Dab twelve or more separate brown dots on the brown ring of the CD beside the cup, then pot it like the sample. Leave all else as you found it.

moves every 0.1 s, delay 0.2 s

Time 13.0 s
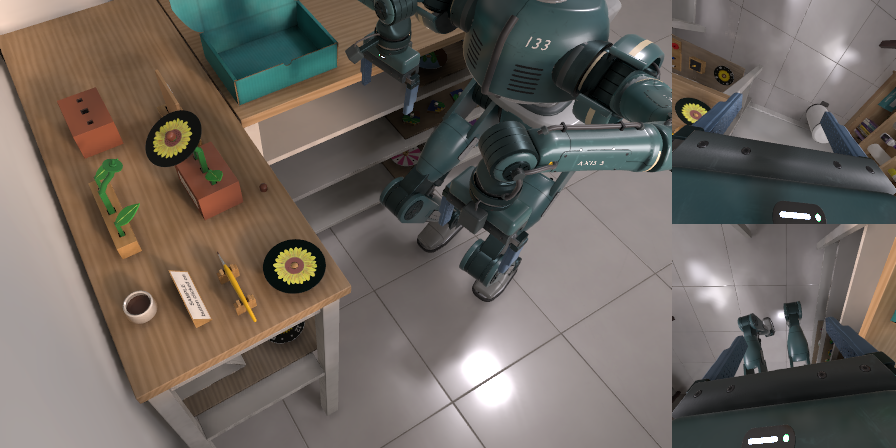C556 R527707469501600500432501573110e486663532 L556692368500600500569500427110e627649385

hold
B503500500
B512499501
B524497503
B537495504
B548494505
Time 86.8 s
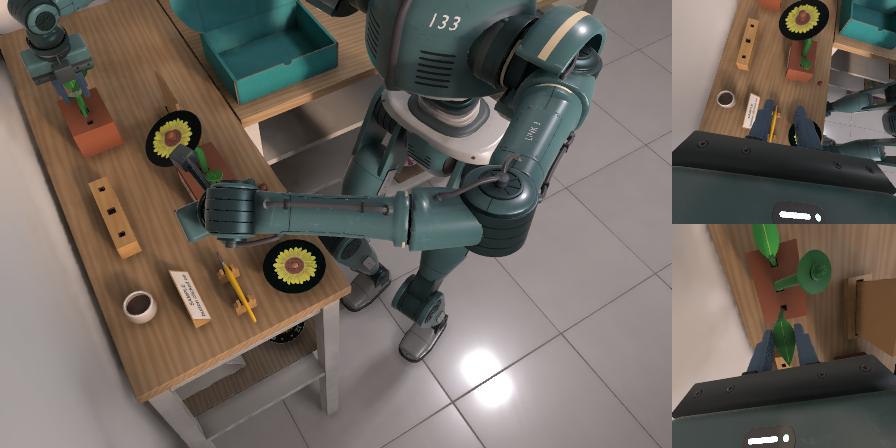C556 R368701463493599511586500552029e426647510 L452677374467576556586500551030e546633342

R501505499500501500500e499498499
R502509498
R501510499500501500500
R500509501
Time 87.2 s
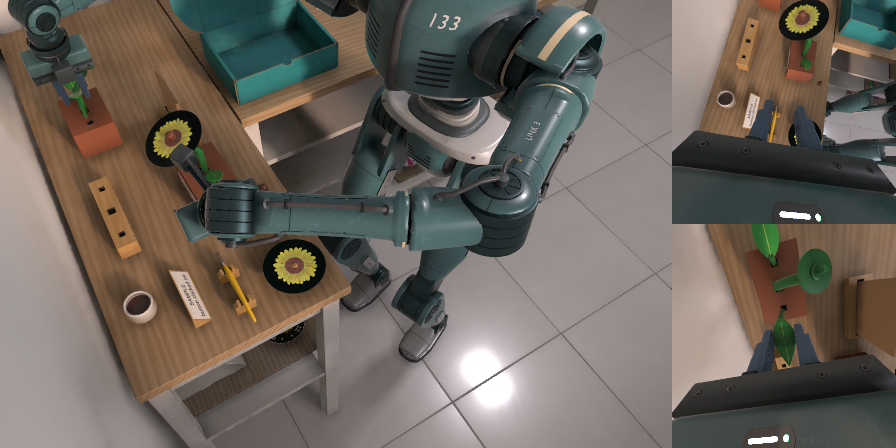C556 R368702463493599511586500552029e426647510 L452677374467576556586500551030e546633342

R499507503
R499506503
R500506502
R500505500
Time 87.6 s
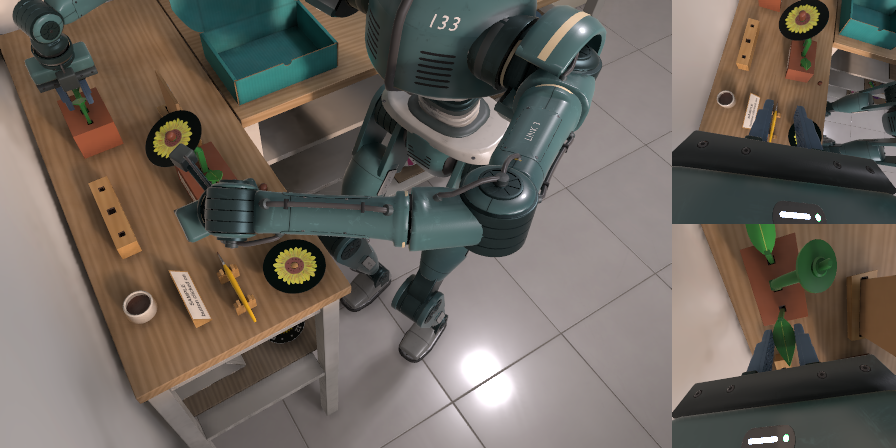C556 R369706463493599512586500551029e426648510 L452677374467576556586500551030e546633342

R500503499
hold
hold
hold
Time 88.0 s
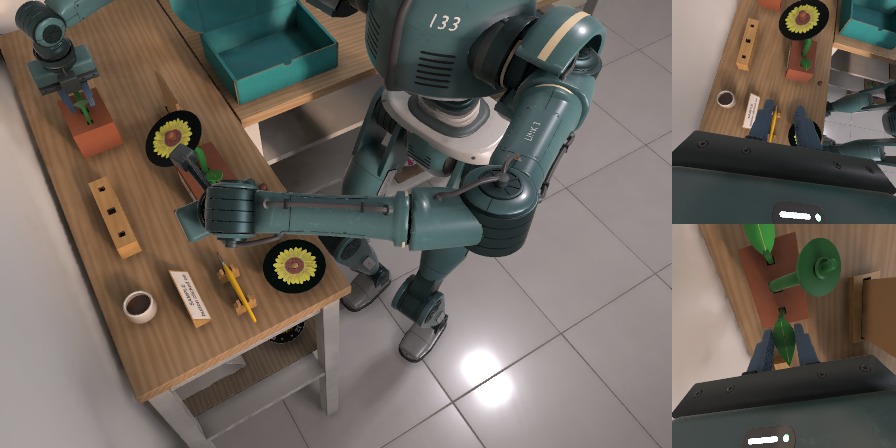C556 R369708463493599512586500550029e426649510 L452677374467576556586500551030e546633342

R500507500
R500515500
R500518500
R500516500
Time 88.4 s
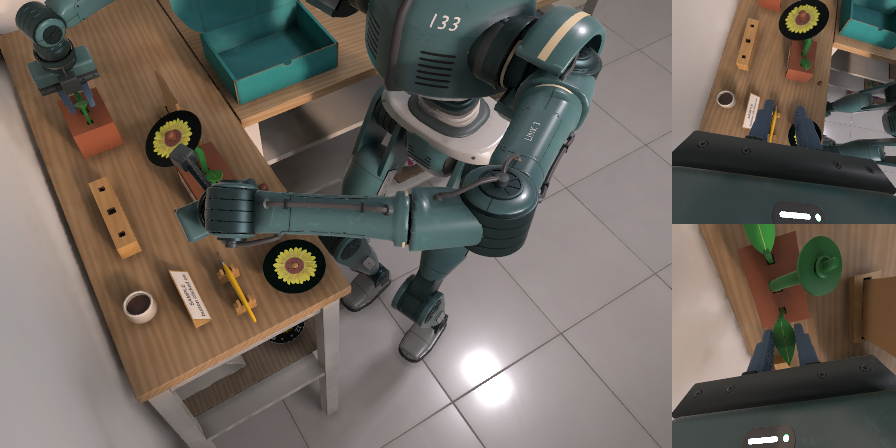C556 R369708463493599512586500550029e426649510 L452677374467576556586500551030e546633342

R500509500
hold
hold
R500500500500500500518
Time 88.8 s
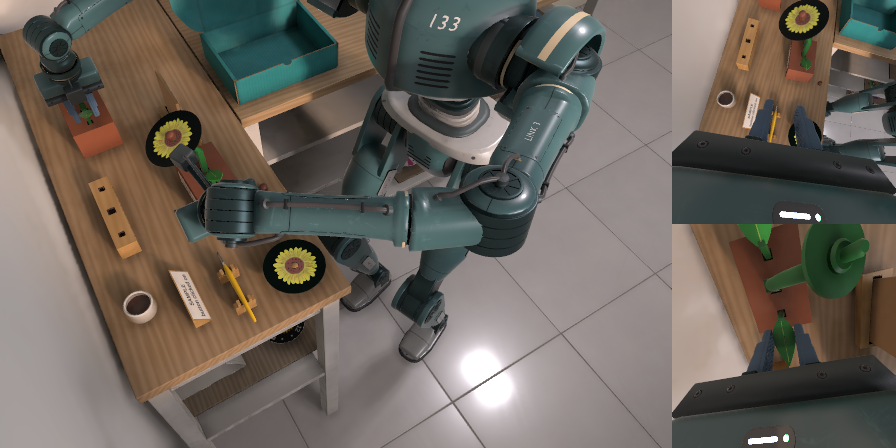C556 R369715463493599512586500550029e426651509 L452677374467576556586500551030e546633342

hold
hold
hold
hold
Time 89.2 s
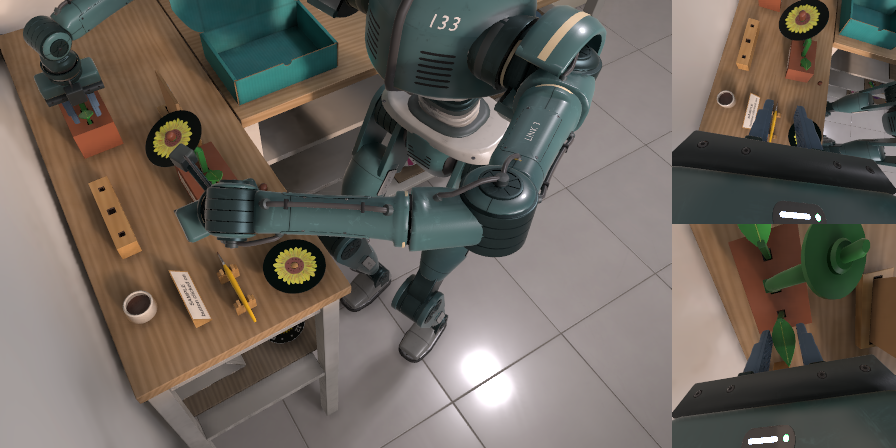C556 R369715463493599512586500550039e426651509 L452677374467576556586500551030e546633342

hold
R500490500
R502478499
R513469496499500499500
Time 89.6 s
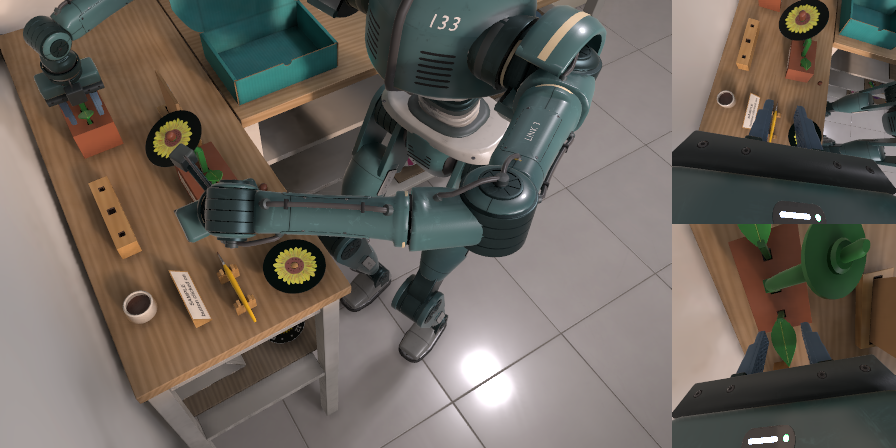C556 R369715463493599512586500550047e426651509 L452677374467576556586500551030e546633342

R527468492
R537468489498500499500
R542470487497500498500
R543473487
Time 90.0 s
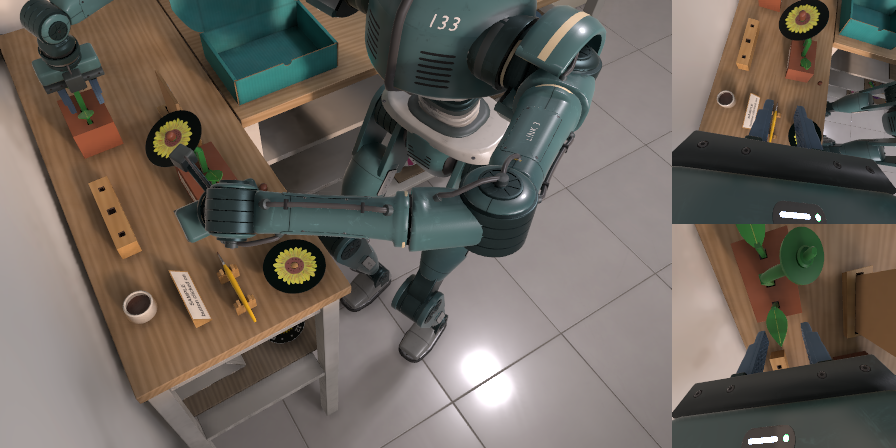C556 R374704462494599511586500551047e427648513 L452677374467576556586500551030e546633342

R544474487498500498500e504490512
R545475486497500498500
R546475486497501497500
R546475486497501497500
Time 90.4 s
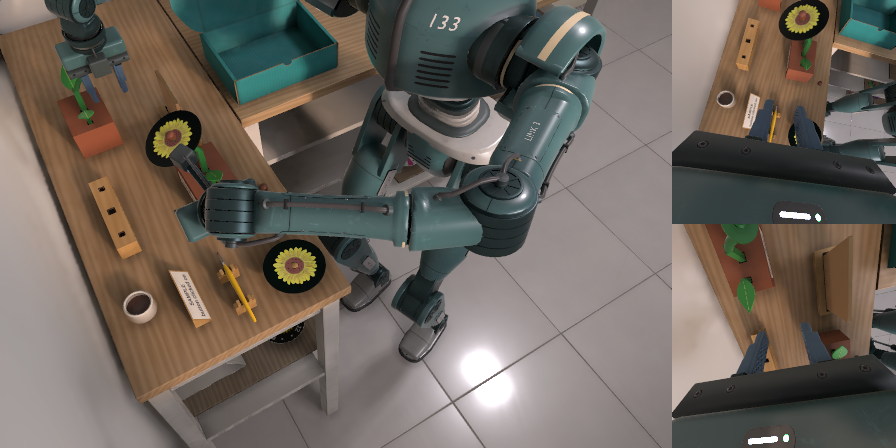C556 R392692456495600507586500551047e429644519 L452677374467576556586500551030e546633342

R545476486497500498500
R543477486497500498500
R539480487498500498500
R531484490498500498500
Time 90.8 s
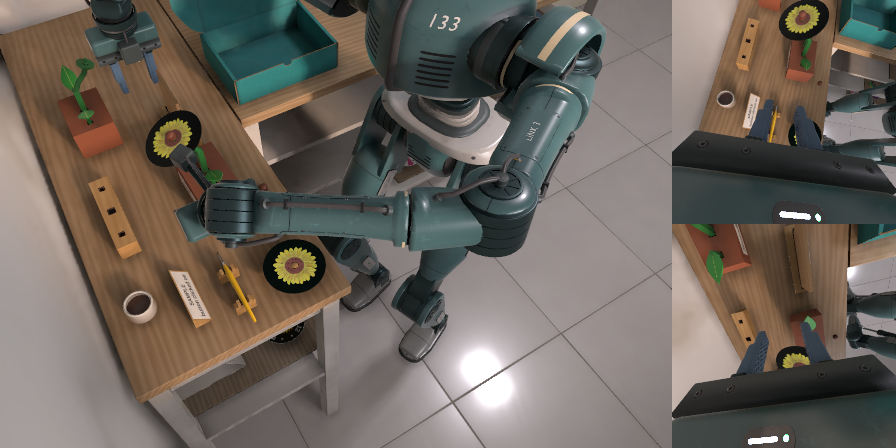C556 R410682451498600503586500551047e430642521 L452677374467576556586500551030e546633342

R523487492
R513493496
hold
hold
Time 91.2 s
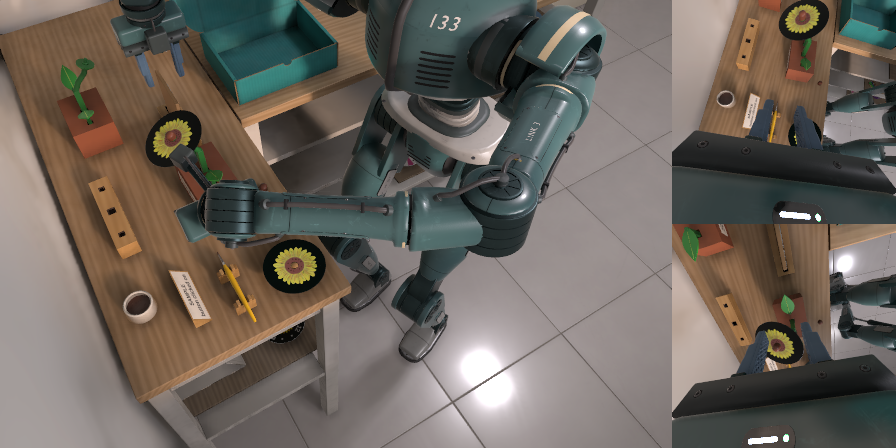C556 R424675447499600500586500551047e429641519 L452677374467576556586500551030e546633342

R500500500
hold
B499503498
B497507495
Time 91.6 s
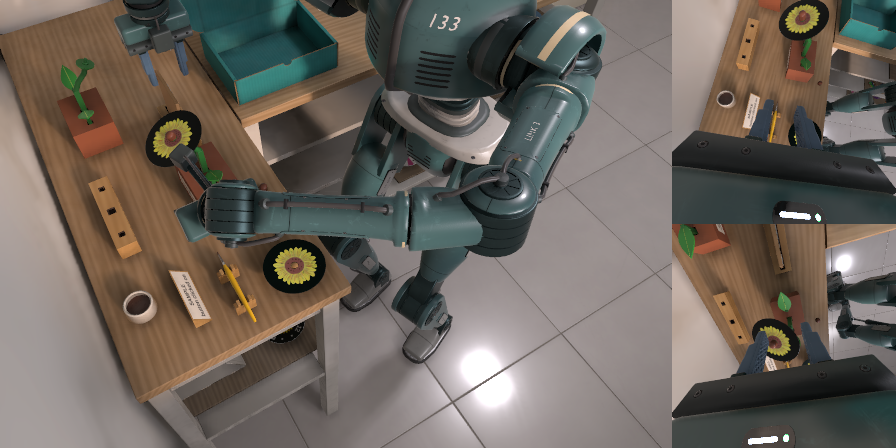C556 R425674447500600500586500551047e429641518 L452677374467576556586500551030e546633342

B495513491
B494518487
B492523483
B491528480
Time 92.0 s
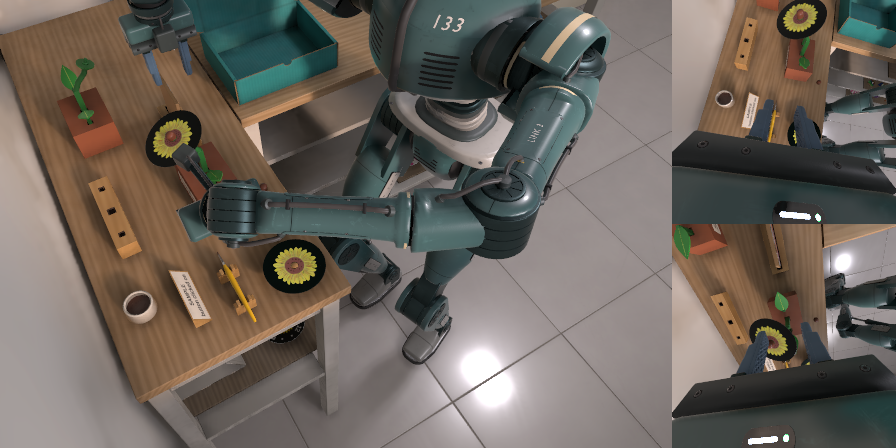C556 R427674447500600500587500549047e432641519 L454677374467576556587500550030e547633341

B490532477
B489534475
B489536473
B488538473
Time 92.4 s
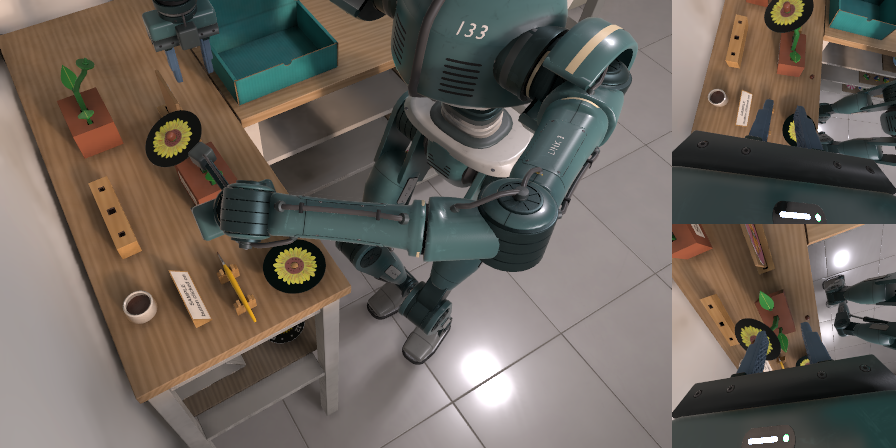C556 R438674449500600500590500545047e446641520 L460677375471576558589500545030e551633336

B488539472
B488539472
B488537473
B489535474
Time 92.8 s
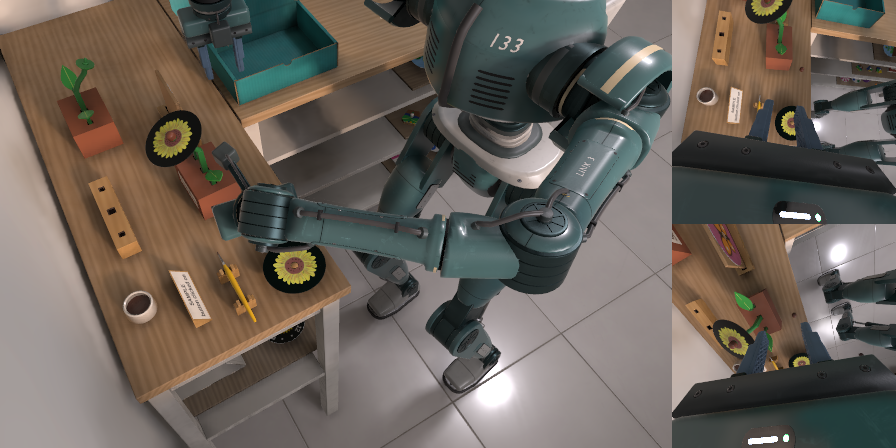C556 R450674450500600500592500538047e466641521 L467677375475576560592500539030e556633329

B489533476
B491530478
B492526481
B493522484
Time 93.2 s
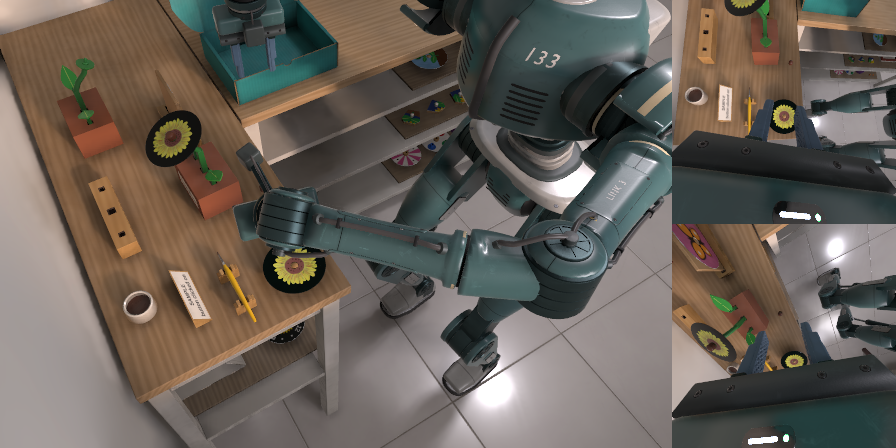C556 R466674451500600500595500530047e485641520 L476677374480576562595500531030e560633322

B494517488
B496511492
B498505496
hold
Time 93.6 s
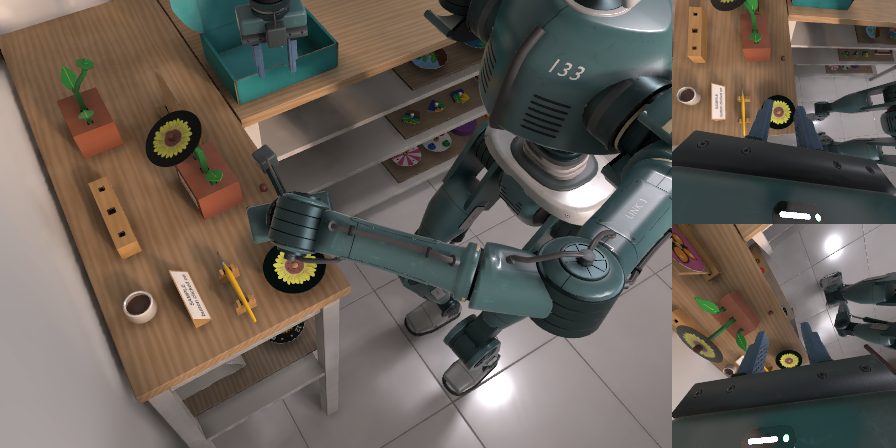C556 R474674450500600501597500525047e497641519 L481677373483576563597500526030e562633317

hold
hold
hold
R502503497498503498468
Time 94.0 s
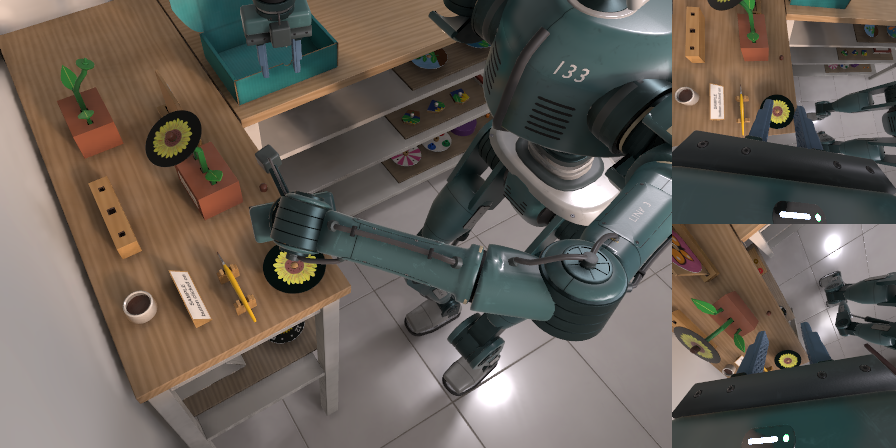C556 R475674451500600500597500525047e498641519 L482677373483576563597500525030e562633317

R504506494495506496500
R505509491492509494500
R506511489491510494500
R506512488490511493500
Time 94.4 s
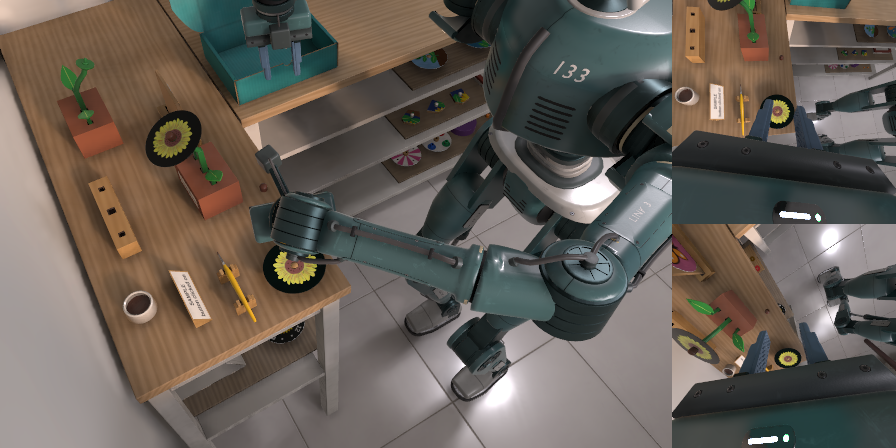C556 R476675449503600497598498521038e499641519 L482677373483576563597500526030e562633317

R507512487490511493500
R507512487490512493500
R507512486489512492500
R507512486489512491500
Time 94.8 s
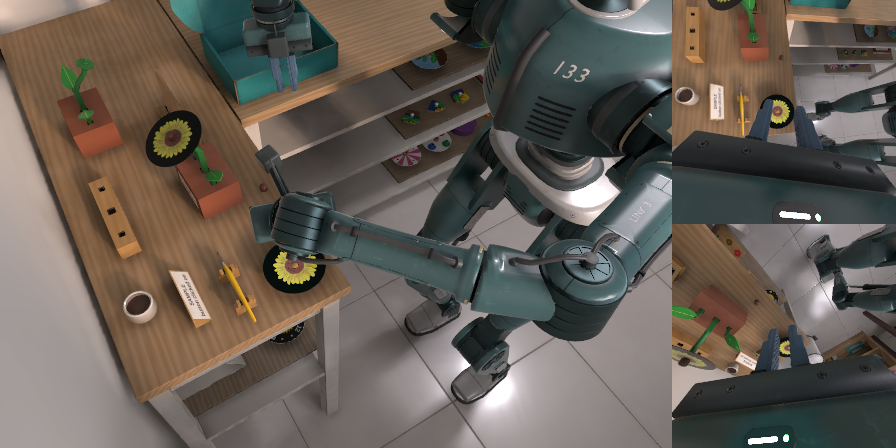C556 R479680444511598483599490507015e501643521 L482677373483576563597500525030e562633317

R506512486489513492500
R507513485488513492500
R507513485488513492500
R507512486488513492500
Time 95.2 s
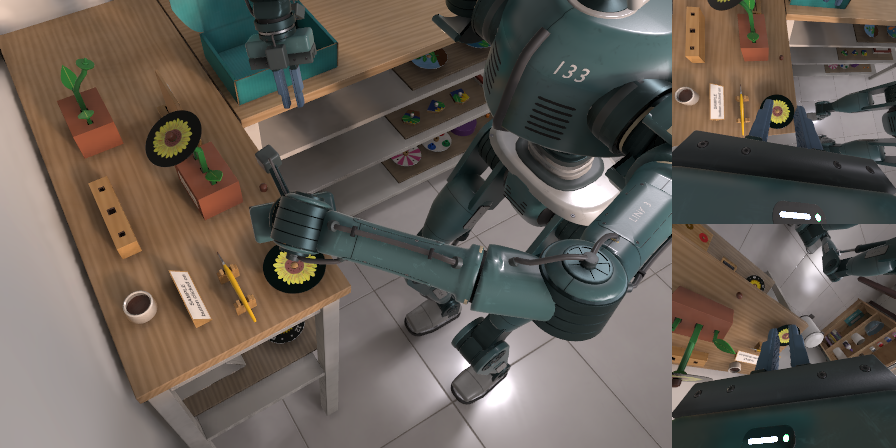C556 R481685439518592466597478491015e504644525 L482677373483576563597500525030e562633317

R506512486489513491500
R506512485489513491500
R506512485489513492500
R506512486488513492500
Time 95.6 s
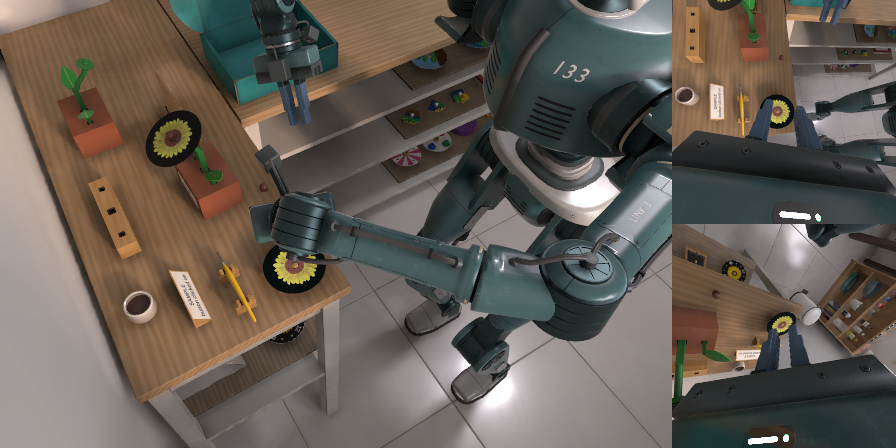C556 R484689433520584449592466479015e508645528 L482677373483576563597500525030e562633317

R505511486488513492500
R505511486488513492500
R505511485488513492500
R505512486488513491500
